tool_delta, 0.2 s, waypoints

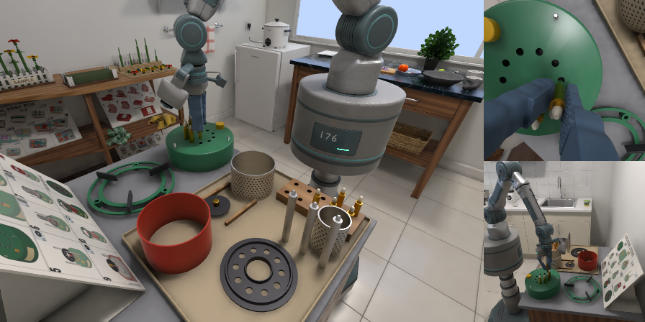R -121 325 655, 0 100 0, -10 0 -99, 14. Base. Camera 454, 1 56 83, 100 -2 0

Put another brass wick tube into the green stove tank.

R500502508500500500495 B500500500
